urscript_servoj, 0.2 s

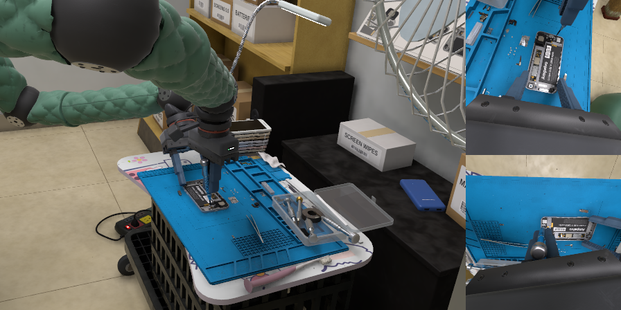R joints 93 23 -117 97 89 -64 -140, 753 -8 68, 0 0 -100, -55 84 0, 10. L joints 20 29 -28 106 61 -74 144, 729 105 24, 22 -64 -74, -94 -34 0, 57. Torso joints 438. Base. Camera 645 -1005 618, 14 89 -43, 99 -12 6
servoj([1.6157, 0.4084, -2.0434, 1.6890, 1.5483, -1.1088, -2.4441]) # right
rq_move(233) # right
servoj([0.3424, 0.4990, -0.4825, 1.8578, 1.0575, -1.2869, 2.5095]) # left
rq_move(124) # left
set_torso([0.438])
set_base([0.000, 0.000, 0.0000])

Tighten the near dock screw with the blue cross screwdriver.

servoj([1.6205, 0.4043, -2.0480, 1.6884, 1.5534, -1.1074, -2.0855]) # right
rq_move(254) # right
servoj([0.3438, 0.4993, -0.4848, 1.8591, 1.0519, -1.2886, 2.5113]) # left
set_torso([0.435])
